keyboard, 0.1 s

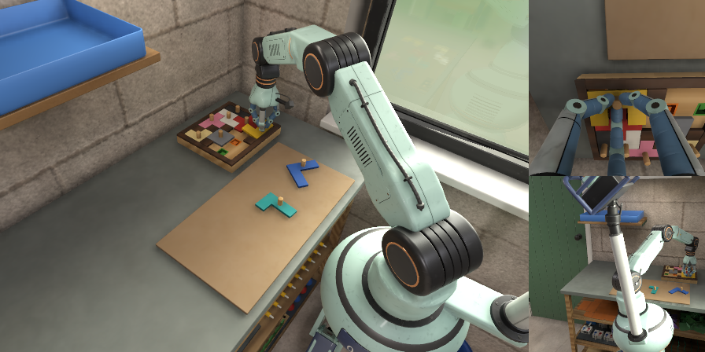R 40 680 947, 0 100 1, -92 1 -39, 8, tips 0 -12 146, 12 5 146, -9 5 145. Base. Camera 737, 5 69 72, 100 -7 0

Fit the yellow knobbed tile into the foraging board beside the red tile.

> r1 x8
